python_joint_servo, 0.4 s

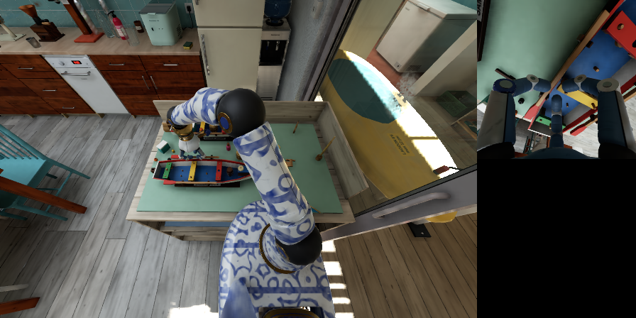R joints -34 40 14 88 -13 52 -129, 441 358 959, 2 0 -100, -100 -3 -2, 20, tips 0 -18 132, 16 9 132, -16 9 132. Torso joints 583. Base. Head 0 57. Camera 10 151 1594, 55 0 -84, 0 -100 0
arm.servo_j([-0.595, 0.703, 0.245, 1.541, -0.221, 0.914, -2.259])
arm.gripper.move(0.020)
arm.move_thumb(0.000, -0.018, 0.132)
arm.move_index(0.016, 0.009, 0.132)
arm.move_middle(-0.016, 0.009, 0.132)
torso.move(0.583)
base.move(0.000, 0.000, 0.000)
head.move(-0.003, 0.993)

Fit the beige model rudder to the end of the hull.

arm.servo_j([-0.591, 0.685, 0.251, 1.531, -0.216, 0.943, -2.262])
arm.gripper.move(0.021)
arm.move_middle(-0.016, 0.010, 0.132)
